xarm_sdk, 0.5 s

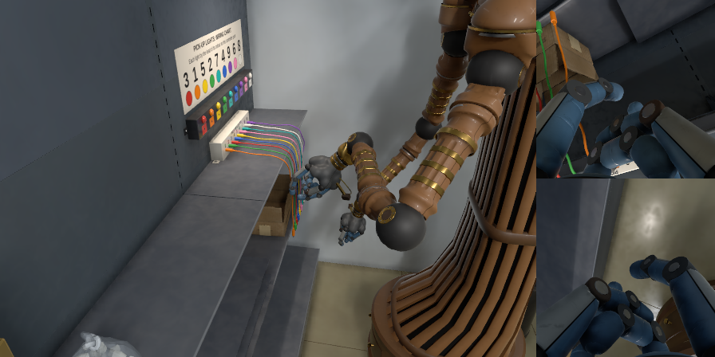R 443 -325 382, 30 -2 -95, -82 50 -27, 0, tips 0 27 136, 20 1 179, 0 -24 92, -20 0 178. L 594 129 920, 71 0 -70, -21 95 -22, 0, tips 0 -29 134, 18 0 179, 0 27 87, -18 0 179. Base. Camera 379 1309 1641, 23 -85 -48, -97 -23 -5
right.set_servo_cartesian([442.6, -324.8, 382.2, -164.3, 7.8, -119.1])
right.set_gripper_position(0)
right.move_thumb(0.0, 27.4, 136.4)
right.move_index(20.0, 0.5, 178.7)
right.move_middle(0.0, -24.5, 92.4)
right.move_ring(-19.9, 0.2, 178.5)
left.set_servo_cartesian([594.0, 129.2, 919.9, -162.8, 42.8, -155.6])
left.set_gripper_position(0)
left.move_thumb(0.0, -29.3, 134.4)
left.move_index(17.6, 0.1, 179.0)
left.move_middle(0.4, 27.3, 87.1)
left.move_ring(-17.5, 0.1, 179.0)
base.move(0.0, 0.0, 0.0)

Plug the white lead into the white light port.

right.set_servo_cartesian([442.4, -324.1, 381.3, -164.4, 7.8, -119.1])
right.move_thumb(0.0, 34.6, 122.1)
right.move_index(20.0, 0.5, 178.6)
right.move_middle(0.0, -23.4, 103.8)
right.move_ring(-20.0, 0.1, 178.5)
left.set_servo_cartesian([591.0, 106.0, 906.3, -160.4, 40.9, -150.5])
left.move_thumb(0.0, -34.3, 121.8)
left.move_index(17.5, 0.1, 179.0)
left.move_middle(0.4, 26.5, 99.5)
left.move_ring(-17.4, 0.1, 179.0)
base.move(0.1, -0.2, 0.0)
